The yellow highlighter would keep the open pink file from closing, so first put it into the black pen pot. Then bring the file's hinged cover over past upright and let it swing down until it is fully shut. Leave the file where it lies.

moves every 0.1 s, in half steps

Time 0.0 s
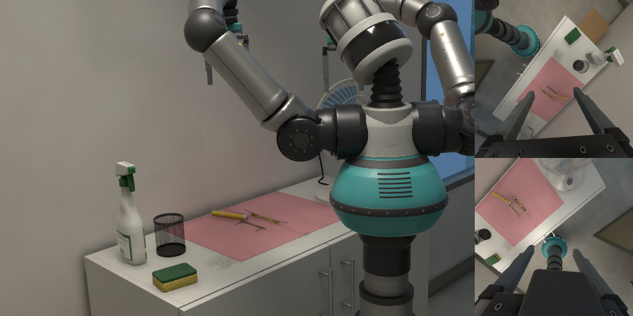C515 R566567668500600501600500495080e613522622 L490554642499600500400499506080e481518579

hold
R500504500 L500504500
R500516500e500516500 L500516500e500516500
R500532500e500534500 L500532500e500534500
R500546500e500544500 L500546500e500544500
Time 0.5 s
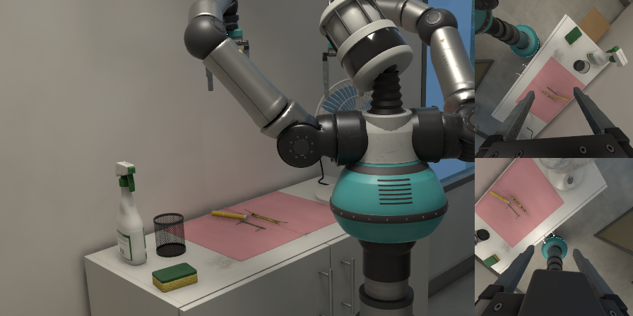C515 R566572668500600501600500495080e613526622 L490559642499600500400499506080e480522579

R500554500e504544501 L500554500e497546498
R500550500e503542502 L500548500e497544498
R500540500e502540501 L500540500e500540500
R500538500e500540500 L500540500e500540500
R500538500e500540500 L500538500e500540500
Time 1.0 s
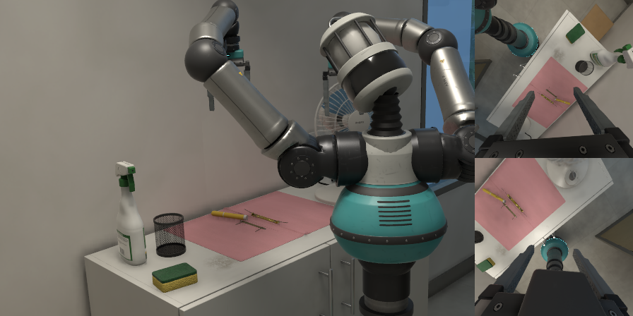C515 R566584668500600501600500495080e614537622 L490572642499600500400499506080e480534579

R500538500e500540500 L500536500e502540501
R500540500e500540500 L500540500e500540500
R500538500e498540499 L500538500e502540501
R500526500e494538498 L500526500e506536502
L500510500
